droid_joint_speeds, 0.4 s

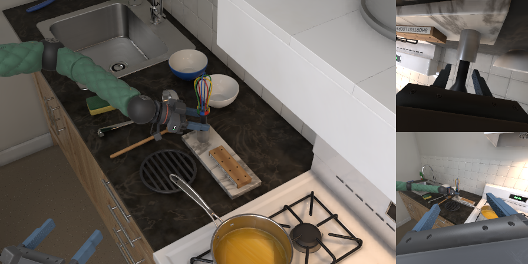R joints 26 46 10 126 -77 64 -34, 651 -322 401, 48 87 -10, 85 -44 28, 110. L joints 53 49 -60 107 6 -61 69, 932 285 94, 93 9 -36, -9 100 0, 50. Torso joints 711. Camera 872 -853 1192, 3 70 -71, 100 -4 -1

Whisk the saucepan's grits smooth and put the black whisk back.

[0.00, 0.00, 0.00, 0.00, 0.00, 0.00, 0.00, 0.00, -0.06, 0.12, 0.06, 0.31, 0.02, -0.20, 0.02, 0.50, 0.000]
